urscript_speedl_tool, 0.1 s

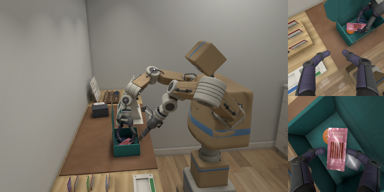R -125 652 1196, -6 93 -36, -86 14 49, 53, tips 0 -35 135, 0 35 136. L -22 526 1006, -52 82 24, 42 0 91, 32, tips 0 25 147, 0 -23 146. Base. Camera 693, -1 30 95, 100 3 0

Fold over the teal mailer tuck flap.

speedl(in_tool([0.043, -0.015, -0.149, -0.07, -0.03, 0.12]), a=5) # right
rq_move(141) # right
set_thumb([0.000, 0.000, 0.000]) # right
set_index([0.000, 0.000, 0.000]) # right
speedl(in_tool([0.000, 0.000, 0.000, 0.00, 0.00, 0.00]), a=5) # left
rq_move(191) # left
set_thumb([0.000, 0.000, 0.000]) # left
set_index([0.000, 0.000, 0.000]) # left
set_base([0.000, 0.000, 0.00])
